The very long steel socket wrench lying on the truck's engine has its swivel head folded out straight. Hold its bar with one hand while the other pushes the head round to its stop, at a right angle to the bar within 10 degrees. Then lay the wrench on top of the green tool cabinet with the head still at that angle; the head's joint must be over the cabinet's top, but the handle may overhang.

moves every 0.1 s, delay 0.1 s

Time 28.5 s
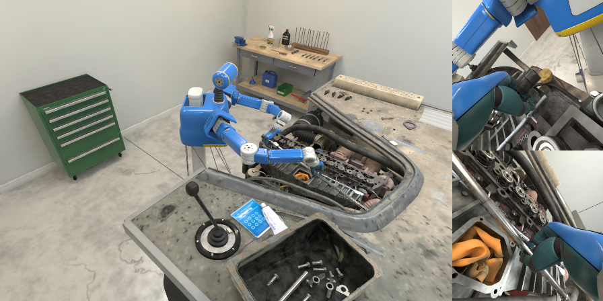C538 R631777544511598486579500561000t516540622i521549624m502548623e525734541 L570778623501600500579500561000t515456624i521445625m504450625e576751714

R461488548499500499500 L462494547e500509540
R461490548499500499500 L462495547
R462491547 L462496547
R463491545 L463496545
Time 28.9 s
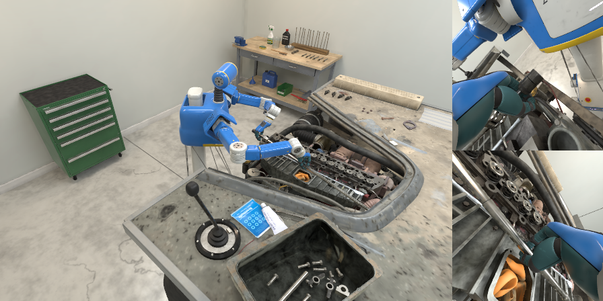C538 R616776563511598484579500561000t516540622i521549624m502547623e512728537 L556777642501600500579500561000t515456624i521445625m504450625e576755732

R466490542500499499500 L466495541
R470489536 L471492535t500496499i499505499m500502499
R479480524499500499500 L480484524t502480491i499515494m500507496
R489468514 L490476514500499500500t504466481i498524488m501511493
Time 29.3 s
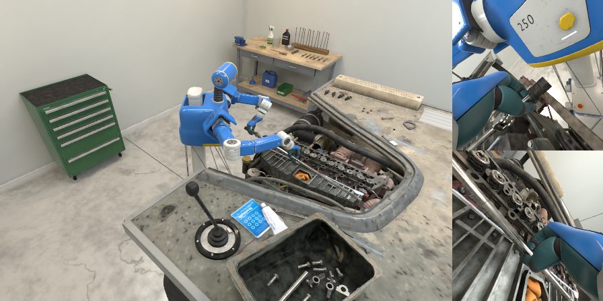C538 R605774577513598484579500561000t516541622i521549624m503547623e505723536 L545775656501600499579500561000t516456624i522445625m504451625e573757743

R496459507499501499500 L498471508500497500500t505462476i497527485m501512492
R500457506498502499500 L505470509500494501500t505464478m502509495
R503456508497503498500e512494504 L515469514500489501500
R506457511497505498500e517496505 L523468521500485500500t506466479i497526486
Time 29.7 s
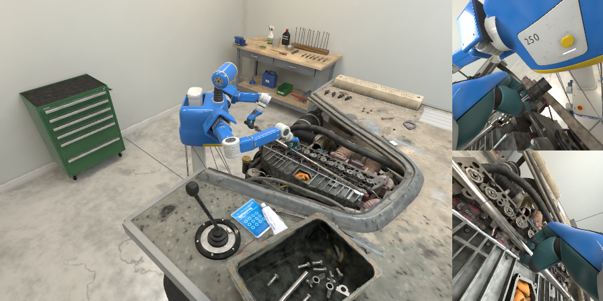C538 R606759579514597481581500559000t516541622i521549624m503547623e507720537 L547763659500600500573500568000t514452622i522447625m503454623e574751747

R508457515498508498500e522498506 L531468528500482500500
R510459518498510498500e527501507 L536470532500481500500m503511494
R510463519498510499500e531499510 L540473533500480500500m503512493
R510469520498510499500e530498511 L540478533500480500500m503513493
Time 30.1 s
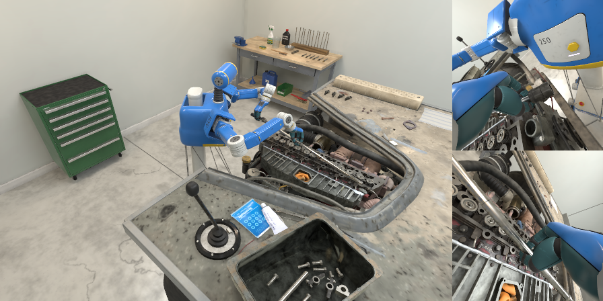C538 R611745584513596477588500548000t516541622i521549625m503547623e517719540 L562752671500600500556500583000t513452622i522448624m504451624e570744760

R509477520499510499500 L537485530500479500500t508467480m502514492
R509483521499510499500 L534490528500479500500
R508489522499510500500 L533495527501479500500
R508492523499510500500 L533497526501479500500e485493522
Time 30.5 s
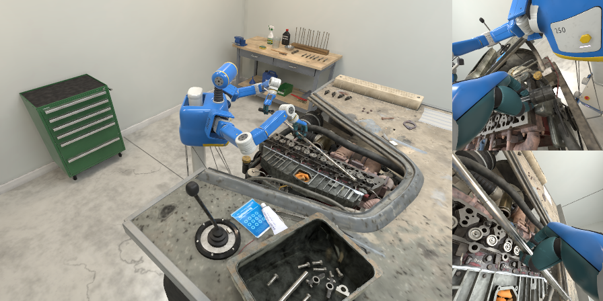C538 R616741591509596474594500534000t516541622i521549625m503547623e528719544 L577748681500600499533501595000t513452622i522448624m504452624e564742770

R508493524499510499500 L533498526500479500500
R508493525499510499500 L533498526500479500500
R507494526500510499500 L533498526501478500500
R507494526500510500500 L533497525501478500500t509467480
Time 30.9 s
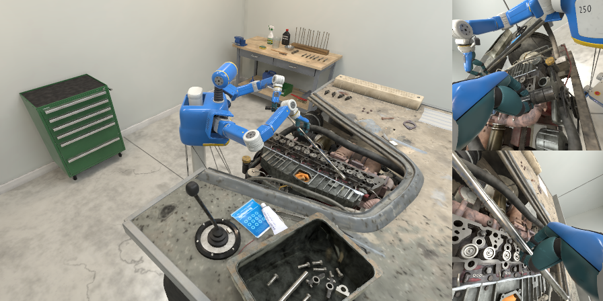C538 R621741600505596474598500520000t516541622i521549625m503547623e538718551 L592748691500600500506500600000t513452622i522448624m504452624e559740776

R506494527499510500500 L534497523501478500500
R506493528499510499500 L534497521500478500500
R506493529499510499500 L534498520500479500500
R505493529499509499500 L532497518500479499500
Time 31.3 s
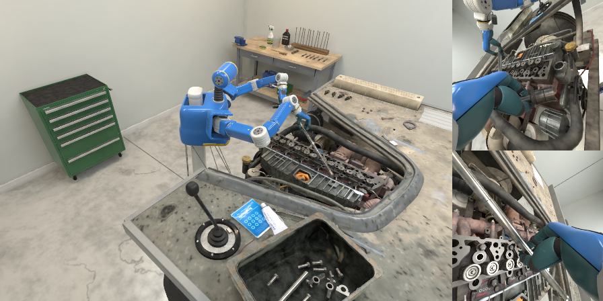C538 R625741611501596473600500505000t516541622i521549625m503547623e549718560 L607748699500600500478500598000t513452622i522448624m504452624e557738779

R504493527499507499500 L527497514500480499500
R502493522499506499500 L520496510500482500500
R500493515500504500500 L512496506500487500500
R498493509 L506496502500491499500t510467480
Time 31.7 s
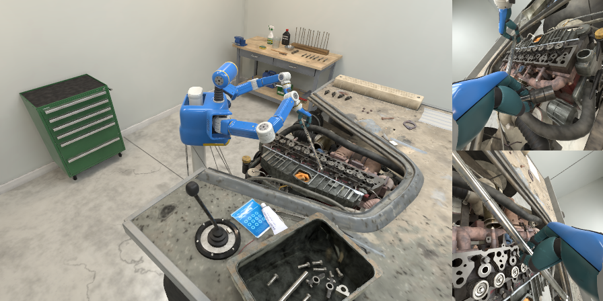C538 R627741619498596473600500495000t516541622i521549625m503547623e555717568 L618748704500600500457500590000t514452622i522449624m504453623e557736779

Ri497473485m502493496
R496494502499500499500 L497496499501500500500
L496496501500506500500
L496496502500509500500
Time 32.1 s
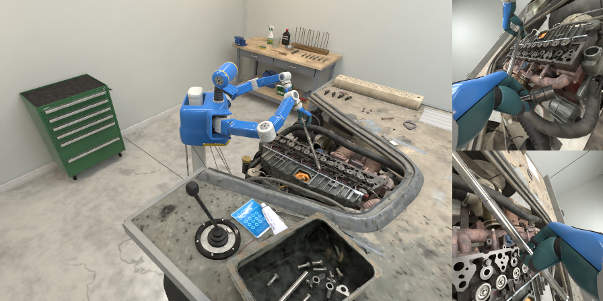C538 R628741620499596473600500494000t516541622i521550625m502547623e556717569 L619748704500600500457500590000t514452622i522448624m504453623e558736778

L496497501500507500500
Lt510467480i497525486
L496497500
L496497500500501500500m501510494
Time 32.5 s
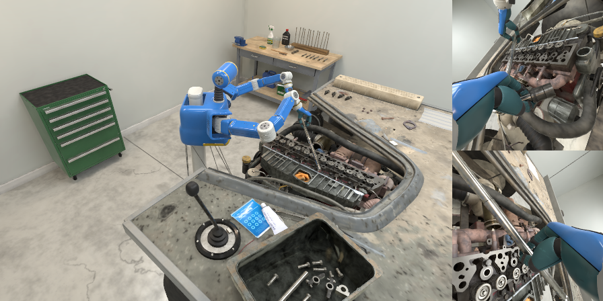C538 R628741620499596472600500494000t516541622i521550625m503547623e556717569 L619748705500600500463500593000t514452622i522448625m504454623e558737778

hold
Lm501510493
Li497526485m500509494
hold
R495492500 L495496500500501499500
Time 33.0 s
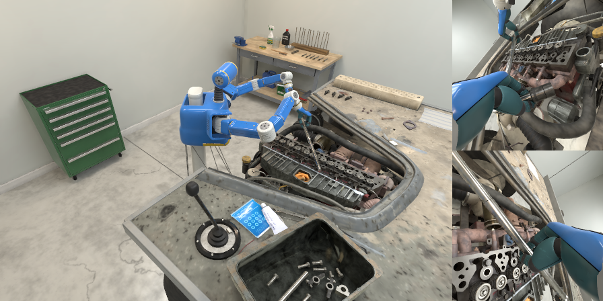C538 R628741620499596472600500494000t516541622i521550625m503547623e556717569 L619748704500600500463500593000t515452622i522447625m505454623e558737777

R494491499 L494496500
hold
Lt509468480i497527485
hold
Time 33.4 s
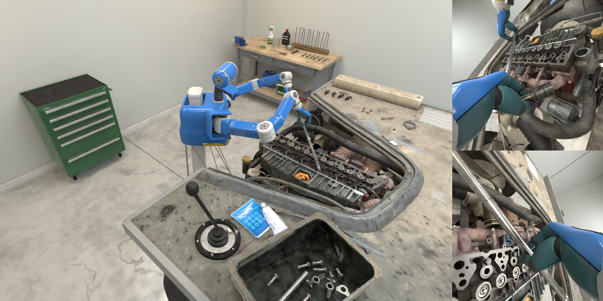C538 R627741620499596472600500494000t516541622i521550625m503547623e555717568 L618748704500600500464500593000t515452622i522447625m505454623e558737778

hold
L497497502500505500500
L496497503499510500500
L496497504499514500500
L496497505500517500500i497528484
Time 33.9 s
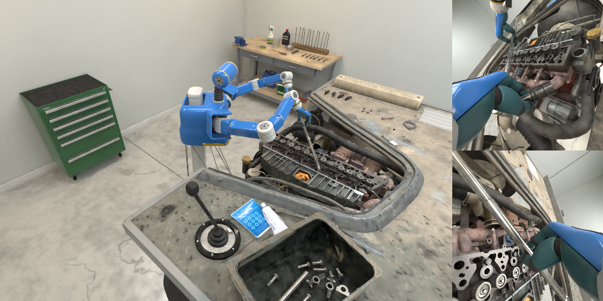C538 R627741620499596472600500495000t516540622i521550625m503547623e556717569 L618748705500600499472501596000t516452622i522446625m505454623e559738776

L497497505500516500500
L497497504500512500500
L496498503500507500500
Lt509469481
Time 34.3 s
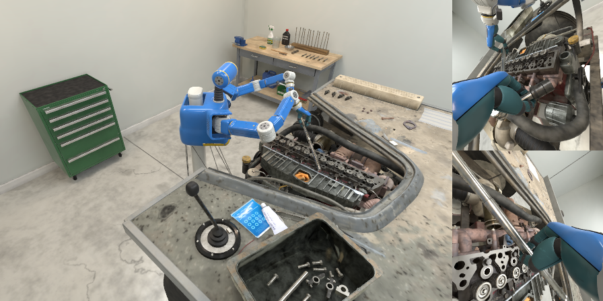C538 R627741620499596472600500495000t516540622i521550625m503547623e556717569 L618748706499600500491500600000t516451622i522446625m505454623e562738773

hold
hold
B500501501
B500503503
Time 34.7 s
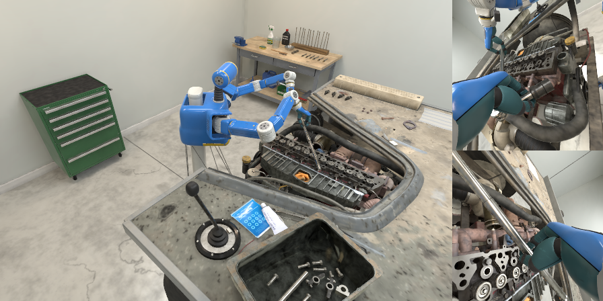C538 R627741620499596472600500495000t516540622i521550625m503547623e556717569 L618748706499600500491500600000t516452622i522446625m505454623e561738774

B499507507
B499511512
L496497506 B499516516
Rt503533482i497473484m502494496 B498520519
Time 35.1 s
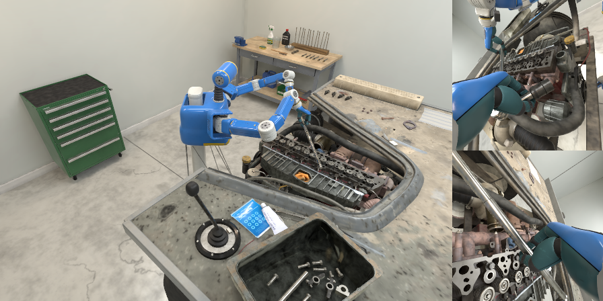C538 R628741628500596473600500498000t516540622i521550625m503547623e559717576 L617748713500600500488500599000t516452622i522446625m505454623e558738780

B497523523
B497526528
Li497529483 B497530532
B496535535
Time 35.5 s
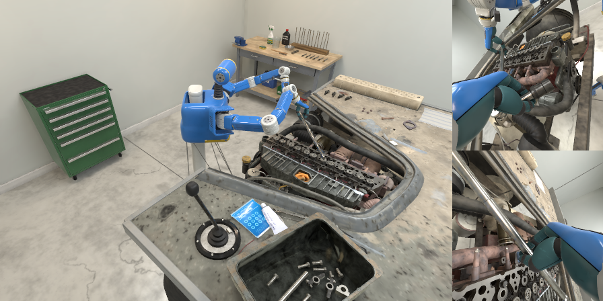C538 R630741651502596473600500505000t516540622i521549625m503547623e565716593 L613748736500600500481500598000t516452622i522446625m505454623e549738798

B496538539
B495541543
B494545547
B494548549
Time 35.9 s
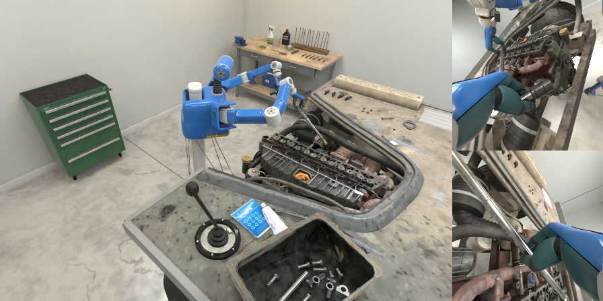C538 R630741687505596473599500517000t516540622i521549625m503547623e572716622 L603748769499600500469500595000t516452622i522446625m505454623e531738822

B494551553
B493554556
B492557559
B491559562
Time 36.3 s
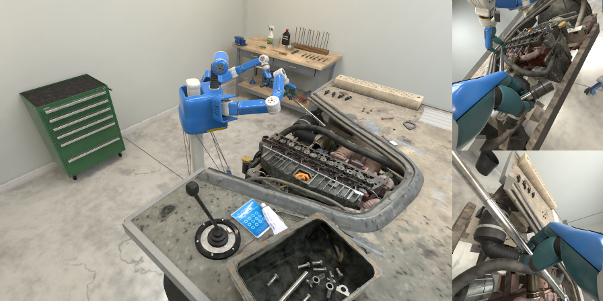C538 R624741734509596474595500533000t516540622i521549625m503547623e576716660 L583748810499600500455500589000t516451622i522446625m505454623e504738852

Lt508470482 B491562565
B490565568
B490566569
B490568571
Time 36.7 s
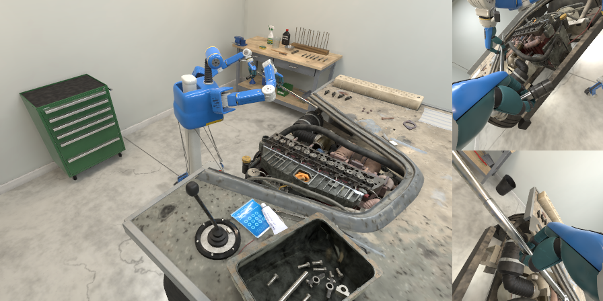C538 R605741788514596476587500550000t516540622i521549625m503547623e573716707 L551748855500600500438500579000t516452622i522446625m505454623e466738881

B490571573
B489572575
R496492498500499500500 B488574577
B488575578
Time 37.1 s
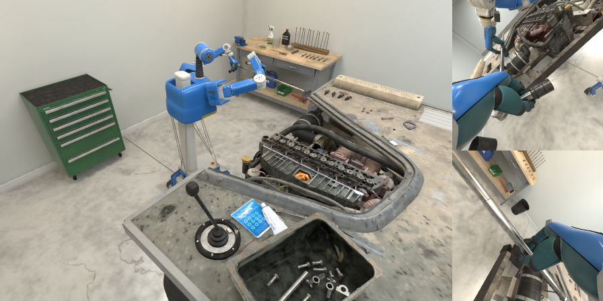C538 R573741844519596479574500568000t516540622i521549625m503547623e559716757 L506748897500600500423500564000t516452622i522446625m505454623e417738904

B488577580
B488577581
B488578582
B488578582
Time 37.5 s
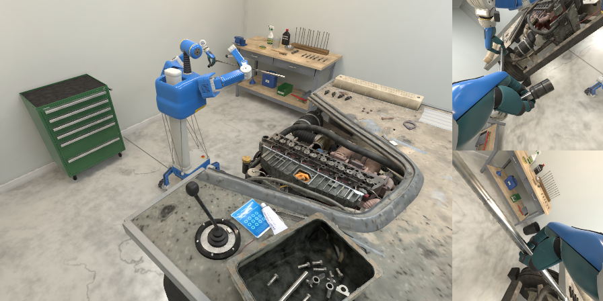C538 R526741895523596484556500583000t516540622i521549625m503547623e532716807 L448748931500600499410500544000t516452622i522446625m505454623e360738917

Ri497474485 B487579582
B487579583
B487581584
Li497530483 B487580583
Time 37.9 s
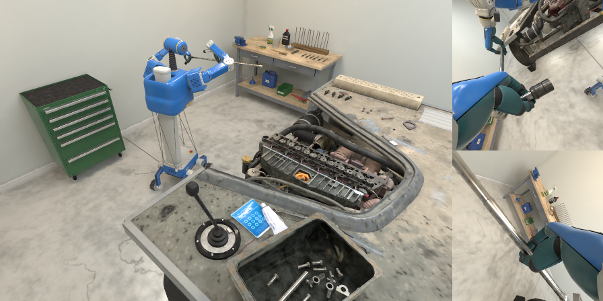C538 R467741933526596490535500594000t516540622i521549625m503547623e494716850 L382748951500600499402500522000t516452622i522446625m505454623e300738916

B487580583
B487579583
Li497530482 B488577581
B488576580
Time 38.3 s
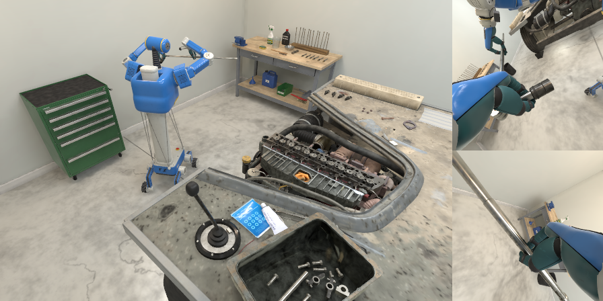C538 R399741957528596496512501599000t516540622i521549625m503547623e446716882 L313748954500600499400500498000t516452622i522446625m505454623e242738902

B488575579
Rm502495497 B488574578
B489573576
B490572574
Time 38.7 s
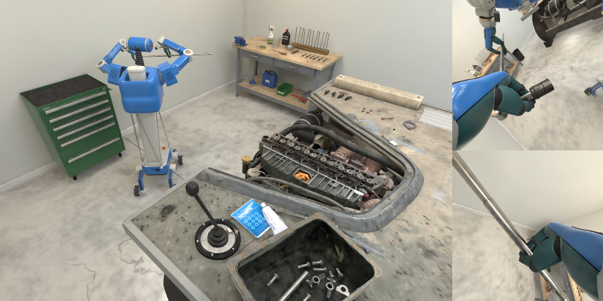C538 R333741965528596503489500599000t516540622i521549625m505547623e395716902 L250748942500600499403500476000t516452622i522446625m505454623e192738875

Rt503534481m500493496 Lt508470483 B490570572
B490567570
B490565568
R504492495500500501500m499492494 B491562566
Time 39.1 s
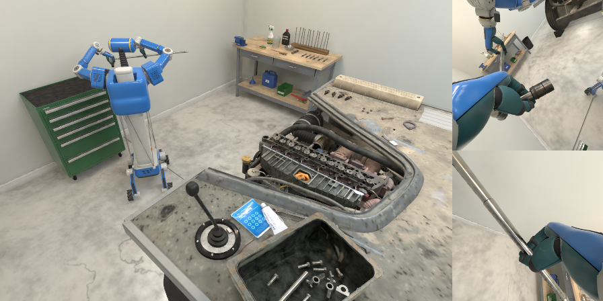C538 R272741958527596508469500595000t516540622i521549625m506546623e346716910 L195748920501600500410500457000t516452623i522446625m505454623e153738842

R505492496 L503496495501501501500 B491560563
B492558561
B492555557
B493552554
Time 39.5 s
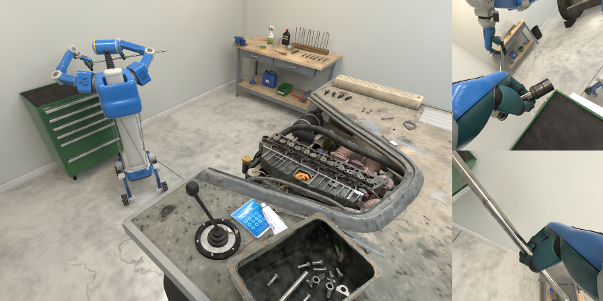C538 R217740941524596513451501587000t516540622i521549625m504546623e304716908 L149748888500600500420500440000t516452623i522446625m505454623e125738808

B494549551
B495546547
B495542544
B495539541
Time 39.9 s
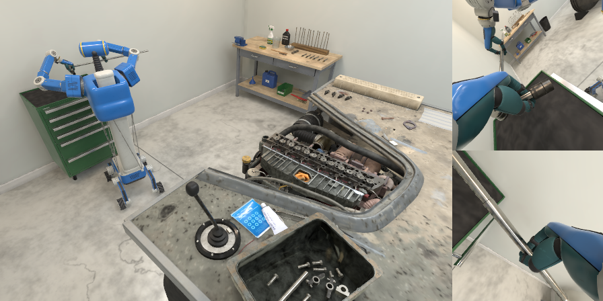C538 R185740925523596516441501581000t516540622i521549625m504546623e271717902 L124748864500600500427500431000t516452623i522446625m505454623e107738778

B495535537
B496533534
B497529529
B498524525
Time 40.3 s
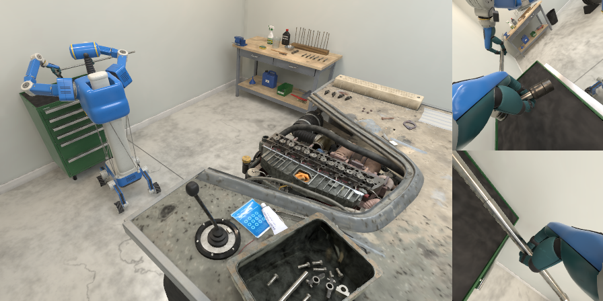C538 R161740908521596518433500575000t516540622i521549625m504546623e248717894 L106748842500600500435500424000t516452623i522446625m505454623e098738755

L503497499500500500500 B498520521
B498517518
B498513514
B499509509
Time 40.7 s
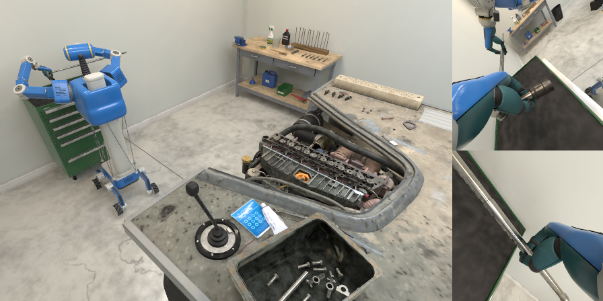C538 R147740898520596519429501571000t516540622i521549625m504546623e236717889 L096748829500600500439500420000t516452623i522446625m505454623e093738742

Rt502534481m501493495 Lt508471483 B500505505
hold
hold
hold
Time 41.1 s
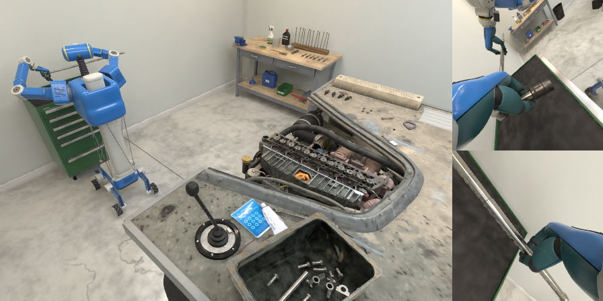C538 R146741898520596519429500570000t516540622i521549625m507546622e234717888 L095748828500600500440500420000t516452623i522446625m505454623e093738740

hold
hold
hold
hold
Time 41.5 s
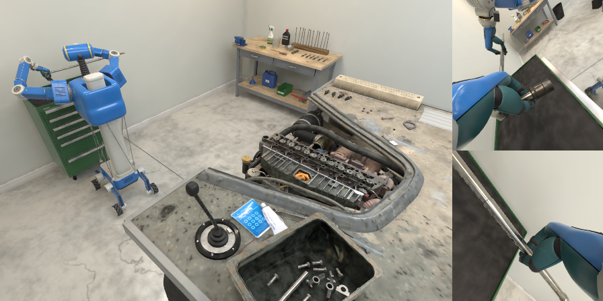C538 R147740898520596519429500571000t516540622i521549625m507546622e234717888 L096748828500600500440500420000t516452623i522446625m505454623e093738740

hold
hold
R495501496 L496506495500500500500
R486511494500499500500 L488516493500499500500
R473525492500498500500 L477528489500498500500i497530482
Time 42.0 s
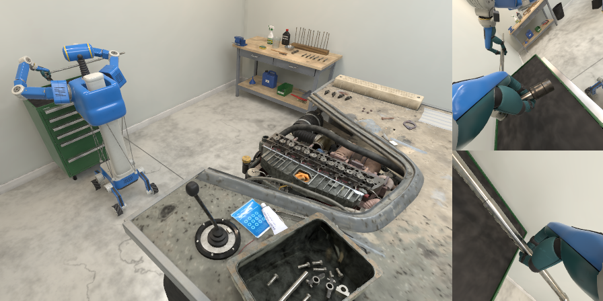C538 R145742898519596519429500571000t516540622i521549625m507546622e231718888 L095750828500600500440500420000t516452623i522447625m505454623e093740739

R465532491500497500500 L470536487501498500500
R462536490500497500500 L467542486501498500500
R463537490500497501500 L469543486
R469539492 L474544488500499501500
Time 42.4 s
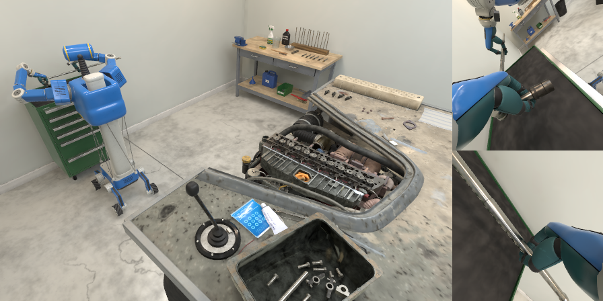C538 R131758895520596520427501568000t516540622i521549625m507546622e219726885 L082766824500600500443500418000t516452623i522447625m505454623e093747734

R477541493500498501500e478520491 L482545491500499501500
R488538496e487520494 L491541494e503516497
R496530498e494516498 L498533496
R502520498t505534481 L502522498i497531481
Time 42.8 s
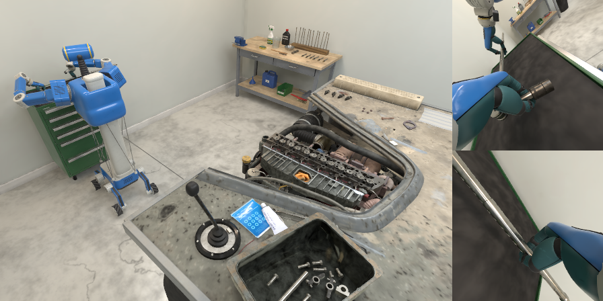C538 R121777894519596520426501567000t516540622i521549625m507546622e214735883 L074785822500600500444500417000t516452623i522447625m505454623e094754732

R504511498 L504515498t506477488i497524487m500507496
R503503498 L504505498500502500500t502492497i499509497m500502499
R502499498 L504500498500503500500t500501500i500499500m501499500
R503499498 L503496499501505500500t500503500i500497500m501496500
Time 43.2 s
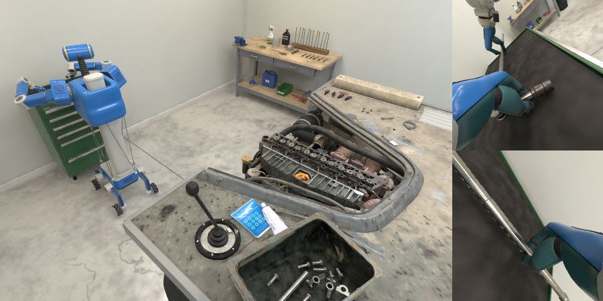C538 R121784894518596520426500567000t517540622i521549625m507546622e214738883 L074791822500600500443500418000t515453623i522446625m504455623e095756732

R503499498501500500500 L503496499501506500500t500505500i500496499m500494500
R503501498501500499500 L503496499500506500500t499521501i499484499m500484502
R502501498 L503497498500505501500t498534501i499475499m500472504
R502502498 L503497498500505501500t499524501i499482500m500478502
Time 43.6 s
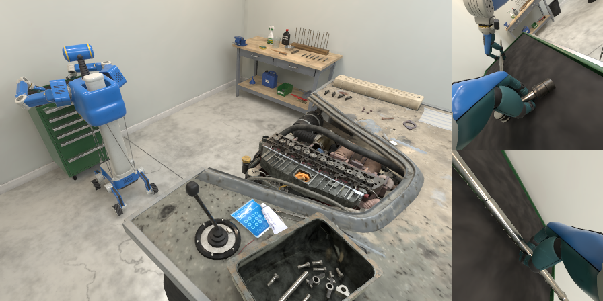C538 R121787894520596521426501567000t516540622i521549625m507546622e214739883 L074791822500600500437500423011t516465624i522434625m505443624e095756734

R501502497501499500500 L503497498500504500500i500494500m499486500
R502501497 Li500502501m499495500
R502504498501500500500t503526487i498480490m498494496
Rt501509497i499493497m499498499
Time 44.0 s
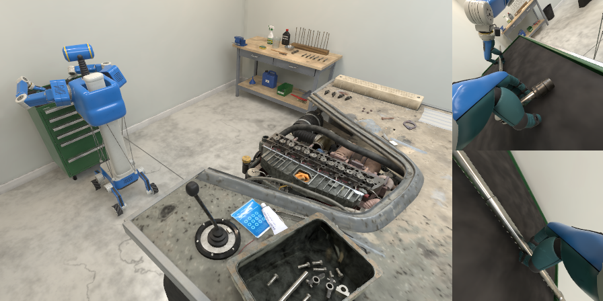C538 R121791894520596522426500567000t516540622i521548624m507546623e213741883 L074791822500600500433500426045t515483624i521423626m504424625e095756735

Rt500499500i500501500m500501500
Rt500497500i500503500m501503500 L501498500
Rt500496500i500505500m502504499
Rt499484500i501525501m502517499
